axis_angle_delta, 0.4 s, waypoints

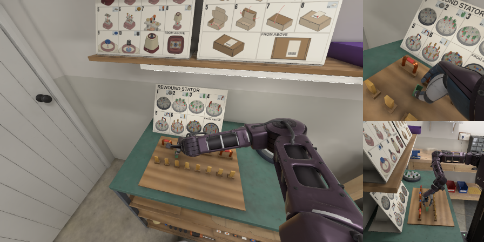R 509 -37 920, 7 33 -94, 98 -21 0, 13, tips 13 21 104, 12 58 106, 5 36 62, -8 34 55, -18 33 50. Base. Head -7 39. Camera 136 -13 1416, 77 -10 -63, -13 -99 0

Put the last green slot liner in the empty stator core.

position: -0.1 0.1 -1.4; rotation: 0.67 -0.74 0.02 0.1; gripper: 1.2; thumb: -0.1 0.0 0.0; index: 0.0 0.0 0.0; middle: 0.0 0.0 0.0; ring: 0.0 0.0 0.0; little: 0.0 0.0 -0.1
base: 0.0 0.0 0.0
head: 0.2 0.1
